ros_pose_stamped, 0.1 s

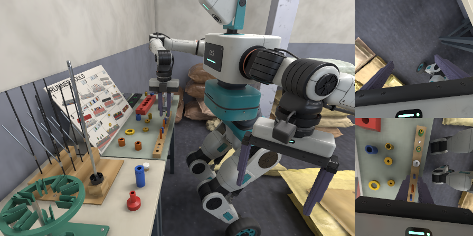R 348 -29 75, 0 0 -100, -96 28 0, 24. L 180 520 116, 0 0 -100, 71 -71 0, 128. Base. Camera 450 772 450, -18 -88 -44, -98 19 1
right_pose: {position: {x: 0.3484, y: -0.0294, z: 0.0746}, orientation: {x: 0.601, y: -0.799, z: 0.002, w: 0.001}}
right_gripper: {position: 0.0236}
left_pose: {position: {x: 0.1795, y: 0.5197, z: 0.1159}, orientation: {x: -0.924, y: -0.383, z: -0.002, w: 0.000}}
left_gripper: {position: 0.1280}
base: {forward: 0.0000, left: 0.0000, turn_left: 0.000}

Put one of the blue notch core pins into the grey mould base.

right_pose: {position: {x: 0.3474, y: -0.0294, z: 0.0706}, orientation: {x: 0.601, y: -0.799, z: 0.002, w: 0.001}}
base: {forward: -0.0001, left: 0.0000, turn_left: 0.000}
